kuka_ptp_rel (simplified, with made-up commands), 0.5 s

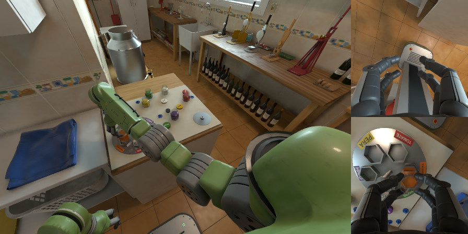R joints -23 42 37 28 128 137 34, 620 36 130, 0 -1 -100, -47 89 0, 20, tips 19 -18 146, 18 18 146, -18 18 146, -18 -19 146. L joints -4 -67 62 119 118 150 -127, 244 190 53, 1 0 -100, 36 -93 0, 40, tips 18 28 147, 18 -28 146, -18 -28 146, -18 28 147. Torso joints 734. Base. Camera 105 -33 710, 60 -31 -74, -45 -89 0

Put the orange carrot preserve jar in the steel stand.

R: PTP_REL {A1 -0.34, A2 1.58, A3 -2.67, A4 -0.29, A5 1.17, A6 -1.86, A7 1.09}
R: GRIP(4.9)
L: PTP_REL {A1 0.15, A2 0.02, A3 0.03, A4 -0.08, A5 0.04, A6 -0.02, A7 -0.12}
L: GRIP(39.7)
